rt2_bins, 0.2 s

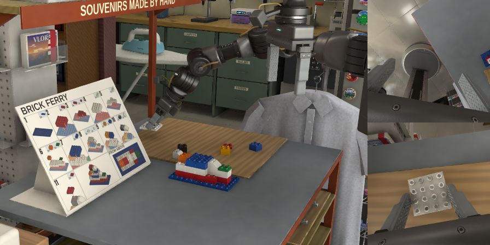R 519 -810 61, 45 -35 -82, -60 -80 1, 63. L 458 5 398, 0 0 -100, 0 -100 0, 110. Base. Camera 992 965 639, -30 -91 -30, -95 30 3

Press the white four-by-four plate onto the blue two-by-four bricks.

0 99 147 130 128 128 128 139 128 128 128 128 128 128 0 128 128 128
